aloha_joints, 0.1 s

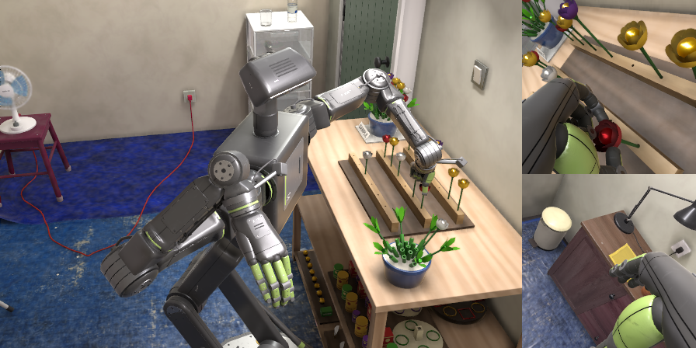R joints 91 113 -33 129 -82 112 -132, 200 -460 433, -1 0 -100, 82 -57 0, 96, tips 15 -12 123, 21 106 124, 4 106 125, -13 107 122, -28 104 102. L joints 106 60 -128 106 68 -95 143, 423 421 128, 0 0 -100, 10 -100 0, 17, tips 17 -23 106, 18 -67 108, 6 -43 68, -10 -40 61, -21 -40 56. Torso joints 449. Base. Camera 472 -1177 1149, -31 79 -53, 93 36 -2
[1.858, 1.041, -2.228, 1.854, 1.194, -1.653, 2.503, 0.18, 0.017, -0.023, 0.106, 0.018, -0.067, 0.108, 0.006, -0.043, 0.068, -0.010, -0.040, 0.061, -0.021, -0.040, 0.056, 1.596, 1.966, -0.568, 2.244, -1.429, 1.963, -2.312, 1.00, 0.015, -0.012, 0.123, 0.021, 0.106, 0.124, 0.004, 0.106, 0.125, -0.013, 0.107, 0.122, -0.028, 0.104, 0.102, 0.449, 0.000, 0.000, 0.000]

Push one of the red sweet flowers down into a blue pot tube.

[1.882, 1.052, -2.217, 1.866, 1.205, -1.678, 2.489, 0.13, 0.017, -0.026, 0.105, 0.018, -0.064, 0.107, 0.006, -0.044, 0.066, -0.010, -0.041, 0.060, -0.021, -0.041, 0.054, 1.596, 1.967, -0.568, 2.244, -1.429, 1.963, -2.312, 1.00, 0.015, -0.012, 0.123, 0.021, 0.106, 0.124, 0.004, 0.106, 0.125, -0.013, 0.107, 0.122, -0.028, 0.104, 0.102, 0.449, 0.000, 0.000, 0.000]
